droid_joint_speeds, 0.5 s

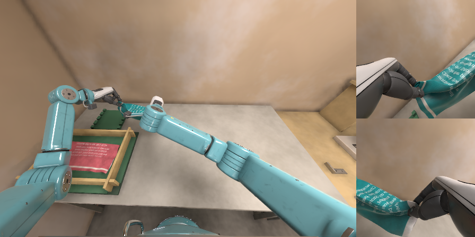R joints 56 -8 -64 81 -12 -81 87, 569 116 218, 41 29 -86, 90 -27 34, 0, tips 14 40 125, 16 55 127, 6 45 63. L joints 40 25 3 84 51 -70 -18, 624 304 221, 26 -28 -92, -90 27 -34, 0, tips 15 -41 126, 16 -57 127, 7 -45 63. Torso joints 351. Base. Head 0 46. Camera 135 -7 611, 70 0 -72, 0 -100 -1

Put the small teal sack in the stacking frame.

[-0.01, 0.04, 0.01, 0.06, 0.01, 0.00, -0.01, 1.00, 0.000, 0.000, 0.000, 0.000, 0.000, 0.000, 0.000, 0.000, 0.000, 0.00, -0.01, -0.02, 0.03, -0.04, -0.01, 0.04, 1.00, 0.000, 0.000, 0.000, 0.000, 0.000, 0.000, 0.000, 0.000, 0.000, 0.000, -0.028, 0.222, 0.432, 0.00, 0.00]
